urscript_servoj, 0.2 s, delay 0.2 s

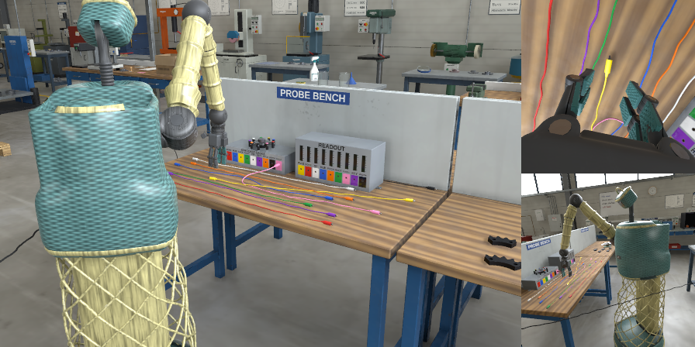R joints 142 8 -14 123 22 -17 -90, 593 -358 94, 4 6 -100, 79 -61 0, 56. Torso joints 701. Base. Camera -1618 -339 774, 94 -10 -32, -11 -99 -2
servoj([2.4739, 0.1400, -0.2471, 2.1552, 0.3926, -0.3037, -1.5677])
rq_move(128)
set_torso([0.701])
set_base([0.000, 0.000, 0.0000])

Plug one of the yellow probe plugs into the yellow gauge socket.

servoj([2.4294, 0.1719, -0.2147, 2.1508, 0.3677, -0.2573, -1.5953])
set_base([0.000, 0.000, 0.0002])
